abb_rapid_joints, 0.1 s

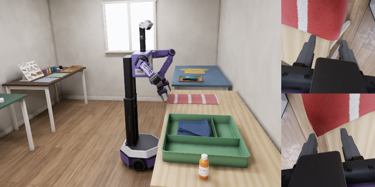R joints 61 51 65 138 -135 -95 40, 305 -138 49, 41 0 -91, 91 1 41, 50. L joints 96 34 31 140 -135 -79 63, 303 163 49, 41 1 -91, -91 -1 -41, 49. Torso joints 839. Base. Camera 509 -2421 831, -19 93 -30, 98 19 -4
T_ROB_R: MoveAbsJ [61.1,51.5,65.1,137.7,-134.9,-94.8,40.4], vmax, fine, tool0;
T_ROB_R: g_MoveTo 49.7;
T_ROB_L: MoveAbsJ [96.4,34.3,31.0,139.6,-135.2,-79.1,62.6], vmax, fine, tool0;
T_ROB_L: g_MoveTo 49.5;
Set_torso [839.4];
Set_base [0.0,0.0,0.0];

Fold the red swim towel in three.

T_ROB_R: MoveAbsJ [67.3,53.4,70.6,140.5,-116.7,-95.8,34.9], vmax, fine, tool0;
T_ROB_R: g_MoveTo 59.7;
T_ROB_L: MoveAbsJ [108.0,37.8,32.1,142.8,-121.5,-69.5,49.2], vmax, fine, tool0;
T_ROB_L: g_MoveTo 60.4;
Set_torso [840.6];
Set_base [-0.1,0.0,0.0];
